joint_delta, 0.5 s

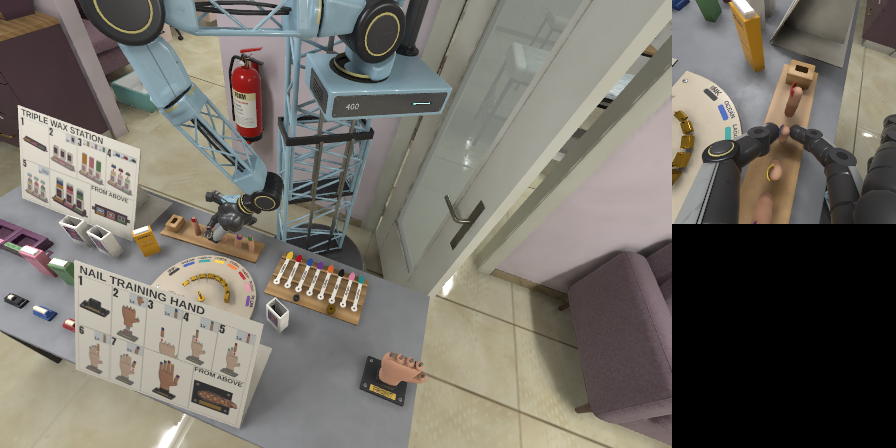R joints 84 81 16 130 35 -76 91, 133 -445 64, -27 -60 -75, -93 36 5, 12, tips 0 -18 176, 30 125 157, 0 17 179, -30 125 157. Torso joints 799. Base. Camera 819 -395 884, -57 33 -76, 33 93 15

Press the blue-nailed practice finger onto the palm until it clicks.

R506484507515504498494488t500521489i500487510m500467482r500487510 T501 B500500500
